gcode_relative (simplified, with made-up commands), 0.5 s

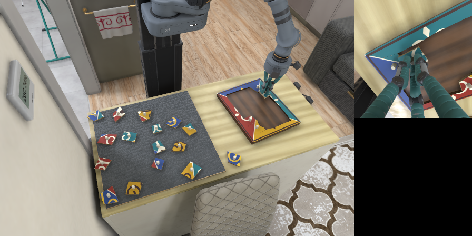R 507 359 55, 0 0 -100, 93 38 0, 10. Base. Camera 1136 -298 921, -56 19 -81, 31 95 0

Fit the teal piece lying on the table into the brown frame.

G91 G1 X-1.1 Y2.0 Z-3.2 A0.0 B0.0 C-0.6 S0.0
